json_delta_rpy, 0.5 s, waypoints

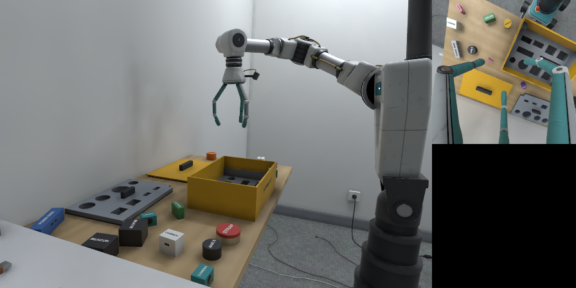R 532 -125 236, -2 -7 -100, 7 100 -7, 104, tips 0 -57 200, 51 29 200, -51 29 200. Base. Camera 165 810 343, 42 -89 -19, -90 -43 2

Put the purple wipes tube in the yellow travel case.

{"arm": {"position": {"x": 56.3, "y": 96.0, "z": -90.6}, "rotation": {"roll": -4.7, "pitch": -0.5, "yaw": -4.5}, "grip": 0.35, "thumb": {"thumb_x": 0.0, "thumb_y": 23.6, "thumb_z": 0.0}, "index": {"index_x": -20.1, "index_y": -11.1, "index_z": 0.0}, "middle": {"middle_x": 20.1, "middle_y": -11.1, "middle_z": 0.0}}, "base": {"forward": 0.0, "left": -0.1, "turn_left": 0.0}}
